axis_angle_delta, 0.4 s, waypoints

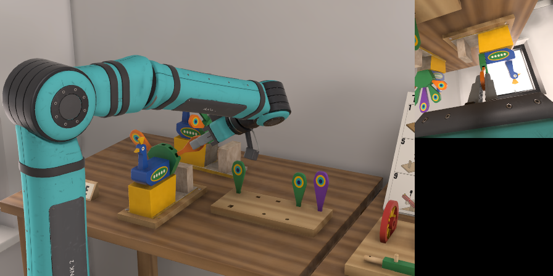R 588 -60 185, 17 81 -56, -98 21 0, 7. Base. Camera -848 -605 745, 89 32 -34, 34 -94 -1

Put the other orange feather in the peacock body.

position: 0.3 1.0 -0.8; rotation: -1.00 -0.02 0.08 0.4; gripper: 0.0
base: 0.0 0.0 0.0
